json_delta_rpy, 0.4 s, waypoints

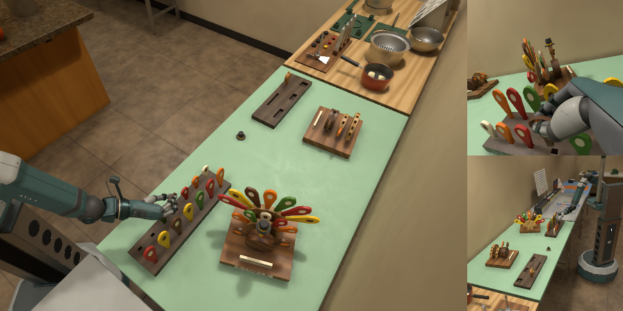R -81 674 111, -66 55 -51, 64 77 0, 3, tips 16 37 124, 22 54 126, 4 56 126. Base. Camera 370 834 920, -60 6 -80, 8 100 1

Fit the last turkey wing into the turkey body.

{"arm": {"position": {"x": 0.5, "y": -0.5, "z": 4.1}, "rotation": {"roll": -0.1, "pitch": -1.2, "yaw": 0.5}, "grip": 0.00, "thumb": {"thumb_x": 3.0, "thumb_y": 19.1, "thumb_z": -7.0}, "index": {"index_x": -1.8, "index_y": -11.8, "index_z": -4.3}, "middle": {"middle_x": 0.3, "middle_y": -6.3, "middle_z": -3.0}}, "base": {"forward": 0.1, "left": 0.0, "turn_left": -0.1}}
